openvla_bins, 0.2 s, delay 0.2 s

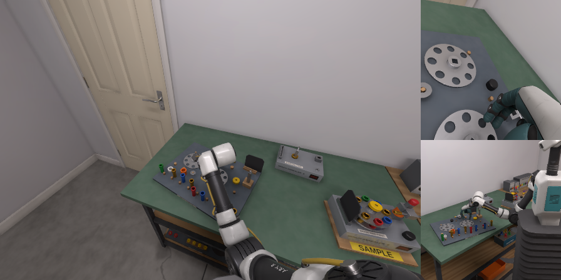R 29 140 775, 0 78 62, -6 -62 78, 40, tips 15 19 124, 24 74 125, 7 75 125, -10 40 66, -21 39 60. Base. Head -22 38. Camera 1524, 0 -78 -62

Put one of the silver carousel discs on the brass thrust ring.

128 136 135 128 128 128 108 128 128 128 128 128 128 128 128 128 128 128 128 128 128 128 128 128 128 128 128
